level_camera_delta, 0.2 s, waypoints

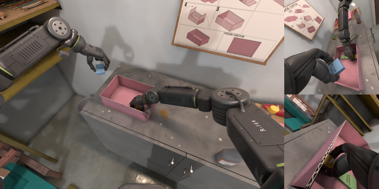R -27 650 407, 0 100 0, -91 0 41, 35, tips 13 16 104, 20 64 105, 5 63 105, -8 36 47, -18 35 43. L -184 380 450, 0 100 0, -96 0 -27, 31, tips 13 -16 104, 20 -60 106, 5 -60 105, -8 -35 48, -18 -35 43. Base. Head 2 51. Camera 1466, 0 78 62, 100 0 0

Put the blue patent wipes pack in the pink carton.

R501500500500500500504t500498500i500502500m500503500r500500500l500500500 L500500500500499500485t501487498i500506499m499506498r500501501l501501501 B500500500 E500500
